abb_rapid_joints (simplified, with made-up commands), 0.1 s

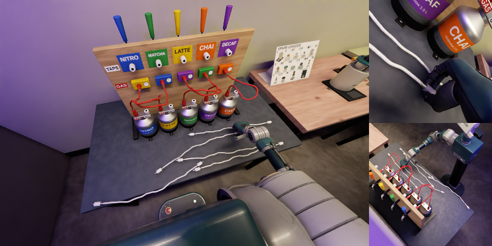R joints -23 40 14 97 33 -42 -1, 403 -462 15, 4 -18 -98, 100 -5 5, 11, tips 16 35 123, 22 62 124, 4 60 124, -10 41 58, -21 41 52. Torso joints 731. Base. Head -16 56. Camera 119 -24 720, 54 -15 -83, -28 -96 0
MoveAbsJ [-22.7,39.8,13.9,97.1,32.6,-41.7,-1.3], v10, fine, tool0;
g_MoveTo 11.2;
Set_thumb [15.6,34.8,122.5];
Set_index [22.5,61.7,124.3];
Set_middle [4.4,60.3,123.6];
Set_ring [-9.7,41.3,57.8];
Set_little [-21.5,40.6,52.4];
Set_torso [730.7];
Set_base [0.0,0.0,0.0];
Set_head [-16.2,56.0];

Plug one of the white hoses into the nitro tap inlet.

MoveAbsJ [-22.6,39.7,13.8,96.9,32.5,-41.8,-1.4], v30, fine, tool0;
g_MoveTo 0.6;
Set_thumb [19.6,67.8,105.5];
Set_index [20.5,43.4,117.1];
Set_middle [4.9,43.7,115.5];
Set_ring [-9.7,42.3,55.8];
Set_little [-21.3,41.3,51.6];
Set_base [-0.1,0.0,0.0];
